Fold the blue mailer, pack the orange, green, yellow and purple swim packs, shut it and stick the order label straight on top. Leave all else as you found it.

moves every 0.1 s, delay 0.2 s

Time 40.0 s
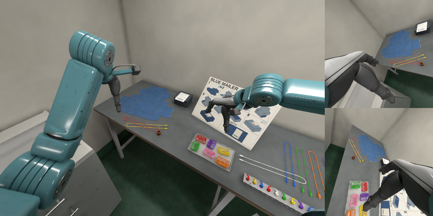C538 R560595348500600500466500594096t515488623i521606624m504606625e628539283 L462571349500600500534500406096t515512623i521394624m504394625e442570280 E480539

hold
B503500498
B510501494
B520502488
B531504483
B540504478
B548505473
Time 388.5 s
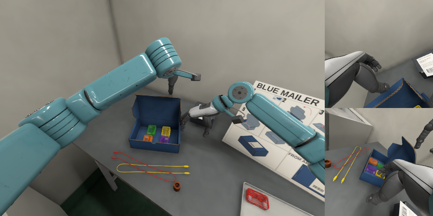C538 R536601339490599488409496540074t515503625i521591626m504591625e605574282 L513564367504595531488531406052t515487625i521420625m504420625e445553302 E500538

R511497506489513505500
R511498508489513505500
R510498511490513505500
R508501517492511504500
R504504524494508503500
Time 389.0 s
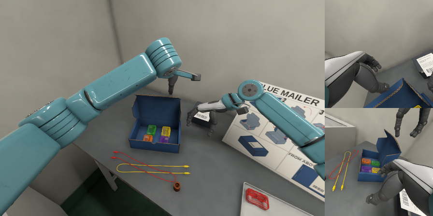C538 R542599342475593473421497562074t515503625i521591626m504591625e607574281 L513564367504595531488531406052t515487625i521420625m504420625e445553302 E500538

R499508532496505502500
R495511538498503501500
R488516536
R481521531
R476524521
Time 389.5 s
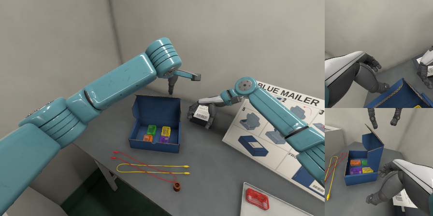C538 R543602355466588467431500572074t515503625i521591626m504591625e598572288 L513564367504595531488531406052t515487625i521420625m504420625e445553302 E500538

R474524513
R474522506
R476518502
R480514498
R485510495
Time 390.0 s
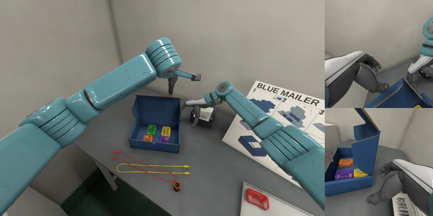C538 R531613365466588467431500572074t515503625i521591626m504591625e579570296 L513564367504595531488531406052t515487625i521420625m504420625e445553302 E500538

R489506494
R493504493
hold
hold
R500500500
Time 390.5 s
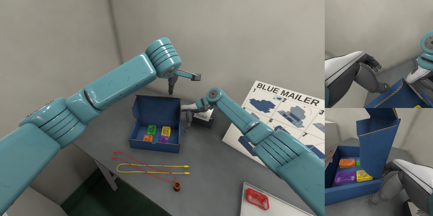C538 R524618363466588467431500572074t515503625i521591626m504591625e578574294 L513564367504595531488531406052t515487625i521420625m504420625e445553302 E500538

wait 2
L498508496
L497515491
L497519488499500500500e491510498
L497518487498500500500
L497518485496500501500
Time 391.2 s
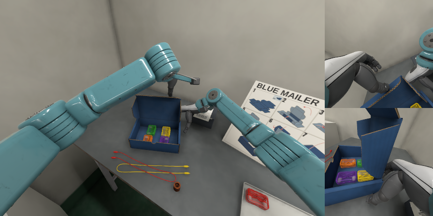C538 R523618363466588467431500572074t515503625i521591626m504591625e578574294 L512567365504595531488531406052t515486625i521420625m504420625e444556302 E500538

L497519484494500501500
L498520484492500501500t500502500
L498520483491500502500
L498521483489500502500
L498522485488500502500t499502500
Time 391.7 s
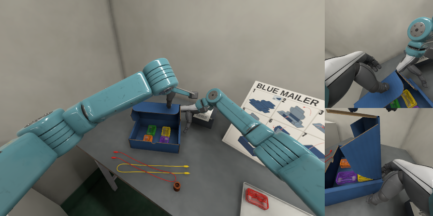C538 R523619363466588467431500572074t515503625i521591626m504591625e578574294 L511577357503597523488523404051t515485624i521420625m504420625e441561301 E500538

L498523487488500502500
L498524488489500501500
L498524489493500501500
L498524491
L498523492503500500500t500498500e491513495
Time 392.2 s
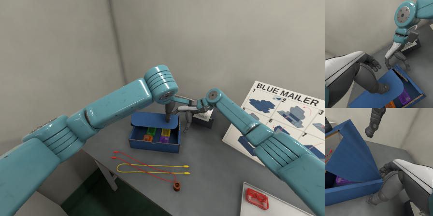C538 R523618363466588467431500572074t515503625i521591626m504591625e578574294 L510587348500600503487503401054t515489624i521420625m504420625e441565300 E500538

L499522493508500499500t501497500e488514494
Ri500499500 L499521494512500498500t501495500
Ri500498500 L499520494514500498500t501493500
L499518495515500498500t501492500
Ri501496500 L499516496513500498500t501491500
